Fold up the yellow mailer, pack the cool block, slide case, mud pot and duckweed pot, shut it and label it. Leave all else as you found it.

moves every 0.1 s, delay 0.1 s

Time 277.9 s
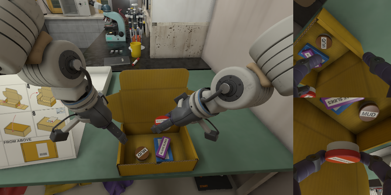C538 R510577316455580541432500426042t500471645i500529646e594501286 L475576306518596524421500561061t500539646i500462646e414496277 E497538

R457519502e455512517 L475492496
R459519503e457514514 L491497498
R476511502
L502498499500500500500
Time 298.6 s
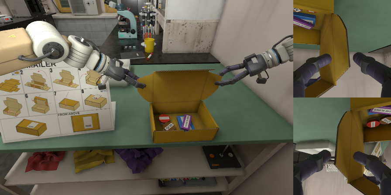C538 R573568365425562524470500405028t500478646i500523646e612522286 L494569360571562534457500590027t500522646i500478647e411523289 E497538

R499498496t500505500i500496500 Lt500495500i500505500
R499498496t500505500i500496500 L499498497t500495500i500505500
R499499496t500505500i500496500 L499498496t500495500i500505500
Rt500505500i500496500 Lt500495500i500505500
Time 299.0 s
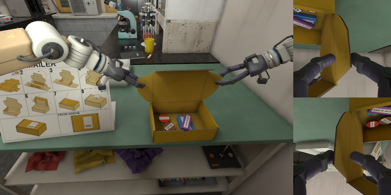C538 R573568365425562524470500405019t500483646i500519646e613522286 L494568359571562534457500590017t500517646i500483647e410523289 E497538

Rt500505500i500496500 Lt500495500i500505500
R499498497500502500500t500505500i500496500 L499499497500498500500t500495500i500505500
R498498495500504500500t500505500i500496500 L500499495500496500500t500495500i500505500
R498499491500507500500t500505500i500496500 L501498492500494500500t500495500i500505500
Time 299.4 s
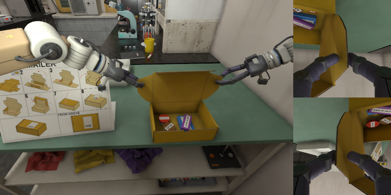C538 R573568364426562526467500406008t500489646i500514646e616522284 L494569358570562536454500589005t500511646i500489647e409523289 E497538

R498499490500509500500t500505500i500496500 L501498491500492500500t500495500i500505500
R497498489500510500500t500501500i500496500 L503499490500489500500t500498499i500502499
R495498488500512500500t500499500i500496500 L504499489500488500500t500489494i500517491
R493498486500514500500t500507497i500493497e518504479 L506499488500486500500t500479487i500530481
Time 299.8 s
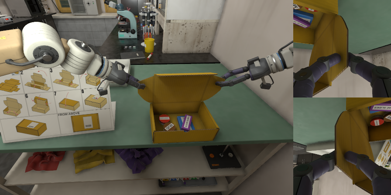C538 R573569361430562535455500411003t500491647i500511646e623524277 L495569356564562545443500582002t500510647i500491647e407523288 E497538

R492498486500515500500t500519490i500480489e516504480 L508499487500485500500t500472482i500537473
R490498486500516500500t500529482i500469479 L510498487501483500500i500536474
R488498487500516500500t500530481i500467478 L512498489500483500500t500474484i500535475e525489504
R485498489500516500500 L514498490500483499500i500535476e532487504
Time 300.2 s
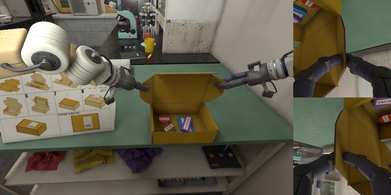C538 R570569356440562551435500424000t500493645i500507644e632526268 L498569351552562559425500567000t500507645i500494645e410520288 E497538

R484498490500517500500t500527483i500468479 L516499491500483499500
R483499490501517500500 L516499492501483500500
R483499490501515501500 L516500492501484500500
R485500490501513501500 L515502490502486499500t500477486i500537473
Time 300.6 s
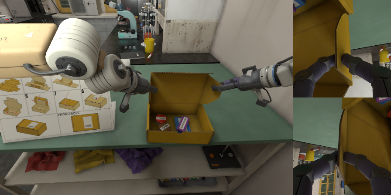C538 R565569352455561565418500443000t500494645i500507644e633527265 L504569349536561570411500545000t500505644i500492646e424515290 E497538

R487502490502511501500 L512503489502488499500
R489505488503507501500 L509505487502492499500
R492507487503504501500 L508507486503497499500
R496505491501501501500 L506506489
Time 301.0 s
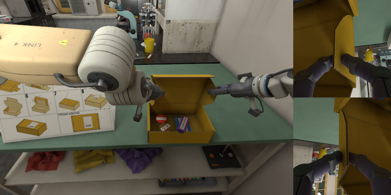C538 R562571347465557574410500457000t500495644i500508645e633527266 L507571345525557578405500530000t500505644i500492646e439514289 E497538

R497503497
Rt500525485i500466477 Lt500478487
hold
L502501498
R495500499499500499500
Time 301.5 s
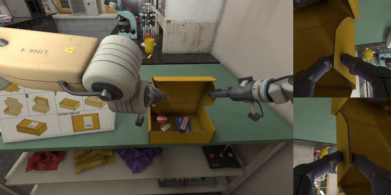C538 R562571347464557574410500457000t500495644i500508645e633527266 L508571344525557579405500530000t500505644i500492646e440515290 E497538

R493499499499502499500 L501500498499503501500
R491499499499502499500 L500499499498505501500
R490498499499502499500 L500499499498505500500
R491497498499502499500 L501499498499504500500t500479488i500538471
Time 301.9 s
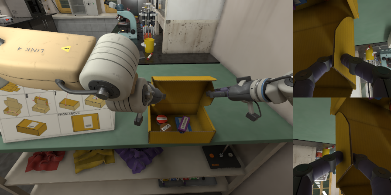C538 R560571347468558575408500460000t500495644i500508645e630525269 L507571344527558577406500533000t500505643i500492646e437514290 E497538

R491497498499501499500 L501499498499504500500
Ri500465475
R494498498
L502499497
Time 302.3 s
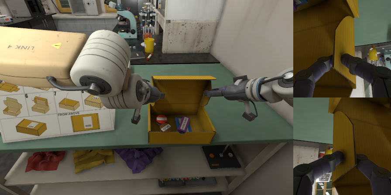C538 R559570346470558576407500463000t500495644i500509646e629523271 L507570344529558576406500535000t500505644i500492646e435514290 E497538

hold
R495499498500499500500t500523487i500467477 L502500497t500481490i500537473
R495502492501499501500t500520489i500470481 L501504492501502500500t500484492i500533477
R496506486502499501500t500518491i500473483 L500508487502502499500t500486494i500531480
